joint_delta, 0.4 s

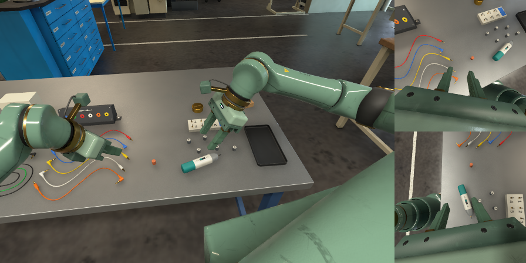R joints 70 22 -68 99 -131 92 -52, 461 21 138, 2 48 -88, 100 5 5, 53. L joints 41 65 -37 114 -127 76 -29, 495 284 137, 42 -38 -82, -70 -71 -3, 35. Torso joints 353. Camera 75 156 541, 71 -19 -68, -27 -96 -1

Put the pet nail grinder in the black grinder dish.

R519371424317486509412500 L612418389462367678563500 T501
